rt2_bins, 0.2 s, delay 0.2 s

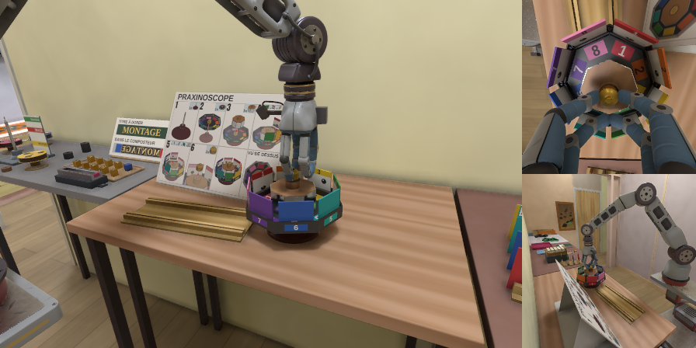R 781 -317 140, 0 -1 -100, 99 15 0, 21, tips 18 -18 146, 18 19 146, -18 7 142, -18 -5 142. Base. Camera 228 -565 380, 79 49 -37, 51 -86 -5

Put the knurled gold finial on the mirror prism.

0 123 131 128 128 129 39 241 128 128 128 128 128 128 128 128 128 128 128 128 128 128 128
